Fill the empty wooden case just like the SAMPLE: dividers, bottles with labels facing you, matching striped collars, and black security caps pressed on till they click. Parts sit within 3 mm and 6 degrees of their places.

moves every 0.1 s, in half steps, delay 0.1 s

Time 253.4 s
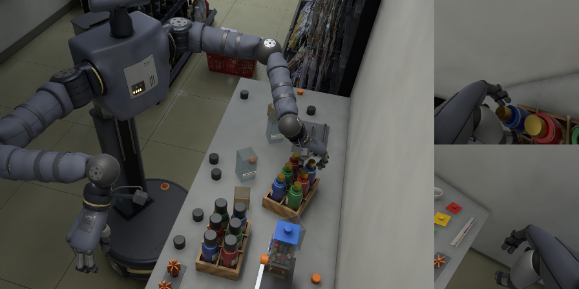C545 R434709366500600500464500407039t515520625i523574625m506574625r490540566l478539560e364668409 L587748478499600500402499481050t514486624i524421625m506421625r490459562l478460556e549678551

L507442528500494500500r500500502
L513432557500488500500r500500502
L518446587500484500500r500500502l501500501
L526466611500478500500
L529484620500476500500r500501501e502486593
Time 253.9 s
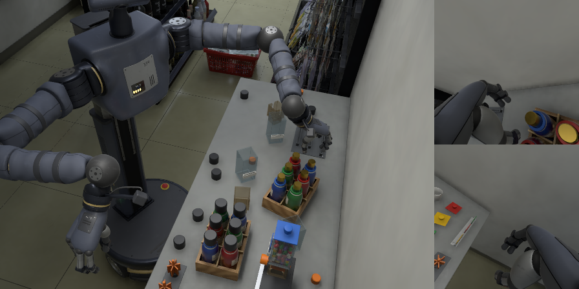C545 R434709366500600500464500407039t515520625i523574625m506574625r490540566l478539560e364667409 L589734490500600500404500474051t515486624i524420625m506420625r490459565l478460559e551671562

L528498624502476501500l500501501e497490589
L526506623502476501500
L527508622500474500500
L529514623500474500500
L529516623502476501500
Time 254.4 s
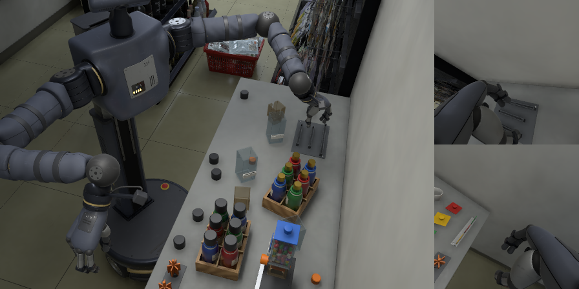C545 R434709366500600500464500407039t515520625i523574625m506574625r490540566l478539560e364668409 L597733523500600500413500452051t515486624i524420625m506420625r490460566l478461560e549670587

L527520622502476501500e478506568
L526526621501476498500e476504564
L527530619501476498500
L525536618500476500500
L527544616500478500500
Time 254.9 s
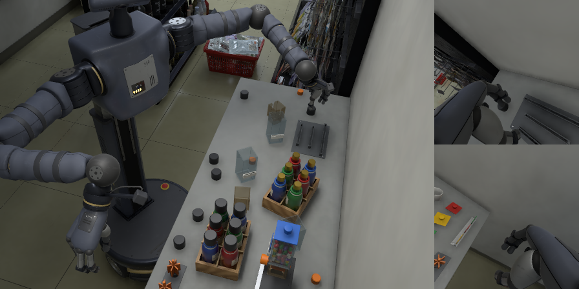C545 R434709366500600500464500407039t515520625i523574625m506574625r490540566l478539560e364668409 L605740557500600500426500433051t515486624i524420625m506420625r490460566l478461560e543673606

L526552611501478498500
L522562598501480498500
L520568584500484500500
L514564562500488500500
L507558538501492498500
